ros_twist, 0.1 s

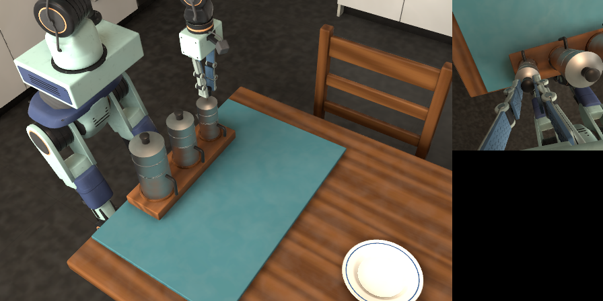R 358 125 226, 0 -1 -100, 0 -100 1, 22. Base. Camera 1032 -655 1090, -43 53 -74, 82 57 -7

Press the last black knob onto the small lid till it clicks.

twist: {linear: {x: 0.000, y: 0.000, z: 0.000}, angular: {x: 0.00, y: 0.00, z: 0.00}}
gripper: {position: 0.010}
cmd_vel: {linear: {x: 0.000, y: 0.000}, angular: {z: 0.00}}
